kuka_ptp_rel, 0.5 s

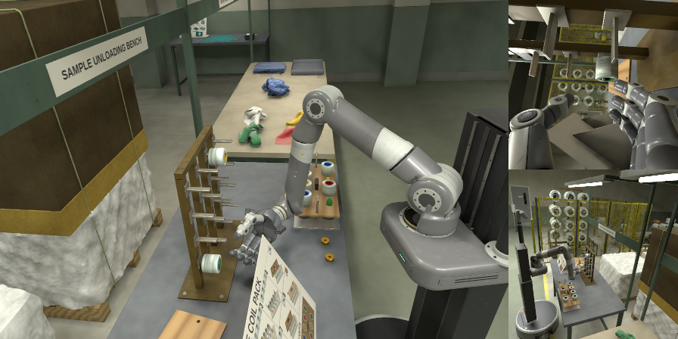R joints 44 57 5 115 60 104 -25, 594 -86 144, 71 71 1, 1 0 -100, 67, tips 0 -46 176, 30 44 178, 0 44 178, -30 44 178. Torso joints 761. Base. Camera 591 766 902, -5 -87 -50, -99 9 -5

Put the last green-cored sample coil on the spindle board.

PTP_REL {A1 -5.32, A2 3.69, A3 3.22, A4 1.63, A5 18.83, A6 -3.88, A7 -5.53}
GRIP(67.3)
